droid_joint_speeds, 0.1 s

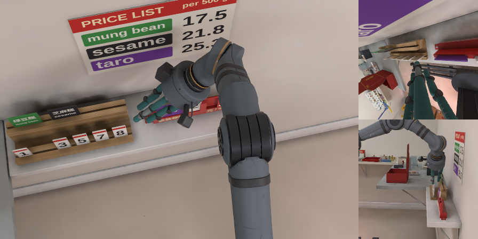R joints -18 30 57 68 21 79 -81, 692 134 136, 8 63 -78, 44 -72 -54, 30. Torso joints 792. Base. Camera 247 193 1300, 33 -11 -94, -31 -95 1

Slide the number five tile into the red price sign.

[-0.36, -0.05, -0.02, 0.09, 0.24, -0.38, 0.35, 0.77, 0.000, 0.000, 0.000, 0.00]
